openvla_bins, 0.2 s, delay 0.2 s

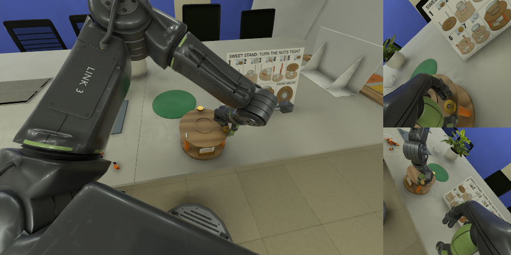R 436 -42 249, 1 66 75, -63 -58 51, 36, tips 15 21 125, 23 72 125, 6 73 125, -10 40 66, -22 39 60. L 135 3 491, 0 64 77, 16 76 -64, 37, tips 15 -21 124, 24 -73 126, 6 -73 126, -10 -40 66, -22 -39 59. Base. Head 20 50. Camera 511, 0 -64 -77

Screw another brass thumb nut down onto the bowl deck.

128 128 128 128 128 128 96 128 128 128 128 128 128 128 128 128 128 128 128 128 128 128 128 129 128 127 124 124 97 128 128 128 128 128 128 128 128 128 128 128 128 128 128 128 128 128 128 128 128
